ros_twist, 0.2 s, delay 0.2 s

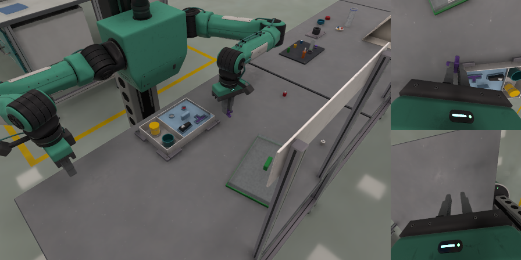R 449 -559 183, 0 0 -100, -100 -2 0, 23. L 533 1 99, 0 0 -100, -28 -96 0, 11. Base. Camera 1002 -592 749, -52 47 -71, 69 72 -3

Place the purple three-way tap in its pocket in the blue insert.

right_twist: {linear: {x: 0.000, y: 0.000, z: 0.000}, angular: {x: 0.00, y: 0.00, z: 0.00}}
right_gripper: {position: 0.023}
left_twist: {linear: {x: -0.048, y: -0.036, z: 0.000}, angular: {x: 0.00, y: 0.00, z: 1.19}}
left_gripper: {position: 0.010}
cmd_vel: {linear: {x: 0.000, y: 0.000}, angular: {z: 0.00}}
